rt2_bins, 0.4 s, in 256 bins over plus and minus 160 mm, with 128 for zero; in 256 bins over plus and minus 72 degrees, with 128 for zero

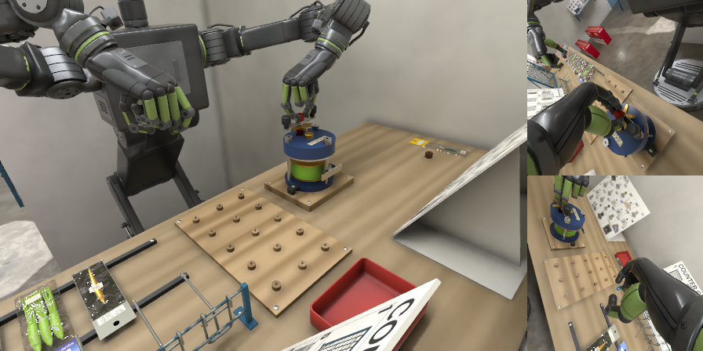R 464 -171 233, -1 0 -100, 77 64 0, 13, tips 18 27 106, 18 67 108, 6 43 74, -10 40 66, -22 39 60. L 461 159 183, 1 1 -100, 37 93 1, 11, tips 16 -35 123, 24 -61 126, 7 -60 125, -10 -42 57, -22 -41 51. Base. Camera 919 -343 408, -67 55 -49, 66 75 -7

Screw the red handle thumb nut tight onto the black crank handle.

0 128 127 128 128 128 128 219 128 128 128 128 128 128 128 128 128 128 128 128 128 128 128 128 126 129 128 129 73 255 128 128 128 128 128 128 128 128 128 128 128 128 128 128 128 128 128 128
